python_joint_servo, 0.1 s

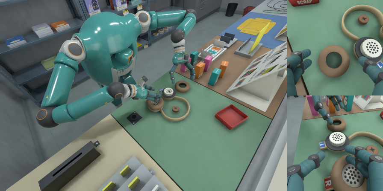R joints 60 62 -38 127 82 -46 76, 436 -23 72, 18 81 -56, 98 -20 3, 40, tips 0 -29 146, 12 28 146, -12 29 146. L joints 74 80 -49 136 -119 64 -42, 477 160 68, 49 -31 -81, -53 -85 1, 97, tips 0 57 146, 12 -57 146, -12 -57 146. Torso joints 403. Base. Camera 775 -363 578, -54 41 -74, 68 73 -10
right.servo_j([1.049, 1.086, -0.666, 2.215, 1.428, -0.809, 1.319])
right.gripper.move(0.040)
right.move_thumb(0.000, -0.029, 0.146)
right.move_index(0.012, 0.028, 0.146)
right.move_middle(-0.012, 0.029, 0.146)
left.servo_j([1.292, 1.391, -0.858, 2.374, -2.080, 1.125, -0.737])
left.gripper.move(0.097)
left.move_thumb(0.000, 0.057, 0.146)
left.move_index(0.012, -0.057, 0.146)
left.move_middle(-0.012, -0.057, 0.146)
torso.move(0.403)
base.move(0.000, 0.000, 0.000)

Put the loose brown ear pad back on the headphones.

right.servo_j([1.046, 1.073, -0.685, 2.184, 1.449, -0.824, 1.306])
right.gripper.move(0.045)
right.move_thumb(0.000, -0.029, 0.145)
right.move_index(0.012, 0.028, 0.147)
right.move_middle(-0.012, 0.038, 0.149)
left.servo_j([1.297, 1.388, -0.859, 2.366, -2.074, 1.127, -0.745])
left.gripper.move(0.098)
left.move_thumb(0.000, 0.058, 0.146)
